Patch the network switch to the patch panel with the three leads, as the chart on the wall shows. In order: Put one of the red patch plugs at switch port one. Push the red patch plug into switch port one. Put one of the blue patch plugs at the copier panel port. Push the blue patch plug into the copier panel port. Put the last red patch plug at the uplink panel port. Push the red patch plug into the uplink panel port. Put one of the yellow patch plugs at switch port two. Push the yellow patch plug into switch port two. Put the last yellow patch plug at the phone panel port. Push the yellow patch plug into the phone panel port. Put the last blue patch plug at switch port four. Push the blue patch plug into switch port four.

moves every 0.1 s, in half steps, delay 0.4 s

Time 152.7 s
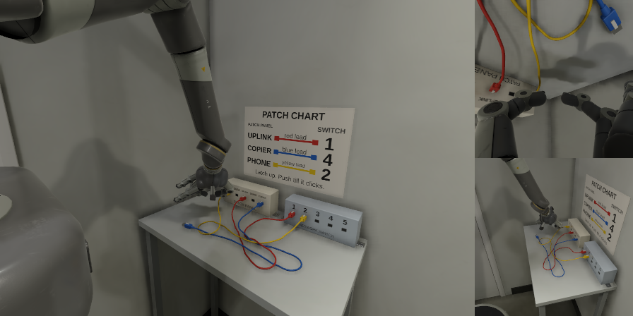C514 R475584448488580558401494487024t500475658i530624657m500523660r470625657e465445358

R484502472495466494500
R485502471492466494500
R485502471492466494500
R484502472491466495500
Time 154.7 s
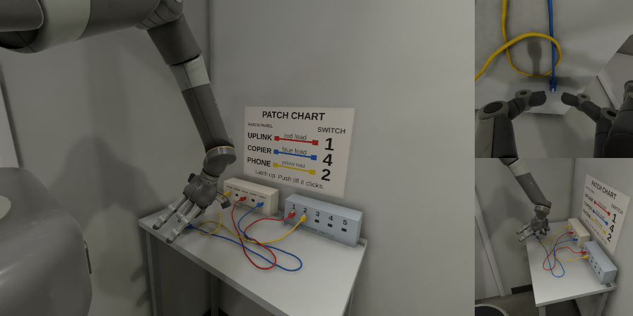C514 R461596422461590519450497413024t500475658i530624657m500523660r470625657e460450362

R500508500
R500502500
hold
hold
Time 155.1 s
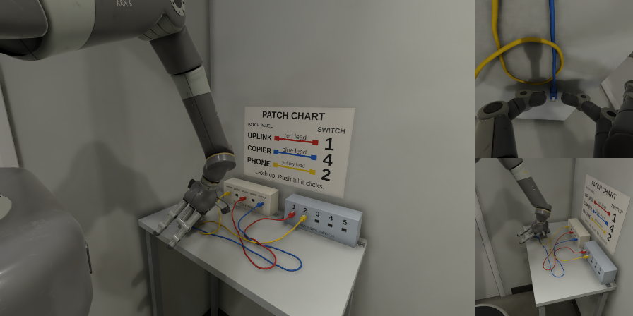C514 R461601422461590518451496413024t500475658i530624657m500523660r470625657e461455364

Rt500505501m500495500
hold
Rt500505500m500495500
Rt500504500m500495500
Rt500503500m500495500
Rt500503500m500495500
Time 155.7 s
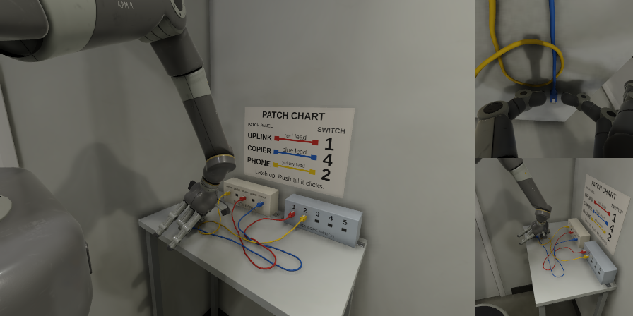C514 R461602422461590518451497413023t500475658i530624657m500522660r470625657e461456364

Rt500504500m500495500
Rt500504500m500495500
Rt500501498i500500501m500496498
Rt500502497i500496504m500495496r500497502
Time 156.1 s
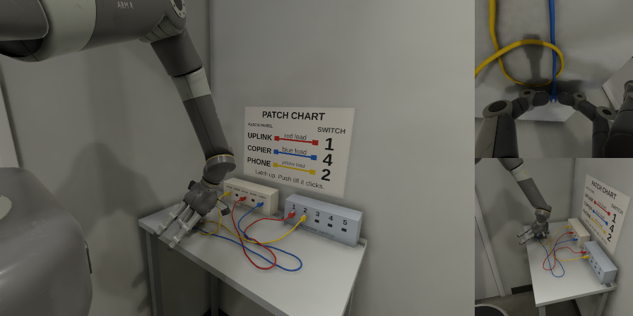C514 R461602422461590518451497413011t500481658i530624657m500516660r470625657e461456364

Rt500504497i500494505m500493496r500496504
Ri500493506m500493497r500494505
Rt500505498i500495504m500492497r500492506
Ri500492506m500491496r500492506
